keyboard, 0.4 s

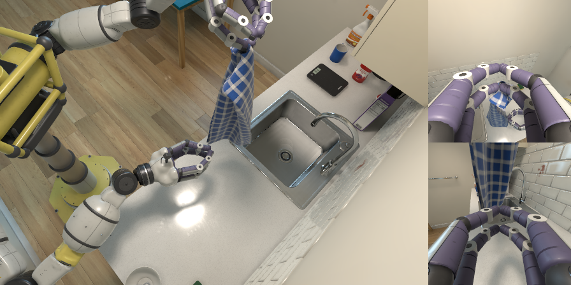R 48 1020 482, 88 17 43, 44 0 -90, 0, tips 30 -11 235, 29 12 236, -29 11 236, -29 -11 236. L 127 458 546, 40 37 -84, -90 0 -43, 0, tips 29 8 234, 29 -10 235, -29 -13 232, -29 11 232. Camera 2160, 7 88 47, 100 -8 0

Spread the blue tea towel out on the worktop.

R> thumb 0 1 0 index 0 -2 -1 middle 0 -2 -1 ring 0 2 -1
